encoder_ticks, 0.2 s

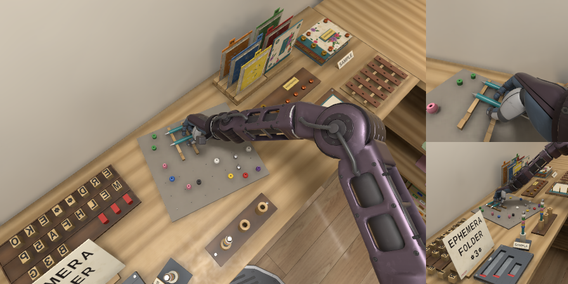R joints 97 14 -144 73 24 -4 140, 622 -8 21, -4 47 -88, 100 10 0, 11, tips 13 23 105, 13 57 106, 6 36 62, -9 34 56, -18 33 50. Torso joints 623. Camera 269 70 737, 39 -18 -90, -37 -93 3
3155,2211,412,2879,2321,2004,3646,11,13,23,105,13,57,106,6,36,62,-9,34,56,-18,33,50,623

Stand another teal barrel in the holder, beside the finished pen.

3154,2211,413,2879,2320,2004,3646,2,13,28,105,14,50,106,6,36,62,-9,34,55,-18,33,50,623
